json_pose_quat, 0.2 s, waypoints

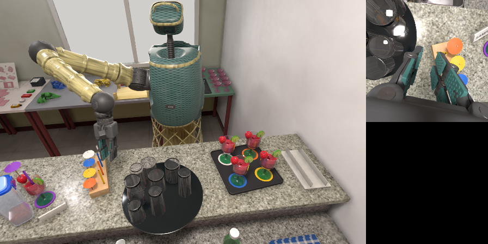R 681 -200 1303, 32 -2 -95, -4 -100 1, 27. Base. Camera 1267 190 1954, -79 -8 -61, -9 100 -2
{"arm": {"position": [0.681, -0.200, 1.303], "rotation": [0.007, 0.987, -0.019, 0.161], "gripper": 0.027}, "base": [0.000, 0.000, 0.000]}

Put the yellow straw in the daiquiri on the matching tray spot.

{"arm": {"position": [0.705, -0.238, 1.283], "rotation": [-0.003, 0.987, 0.032, 0.155]}, "base": [0.000, 0.000, -0.001]}
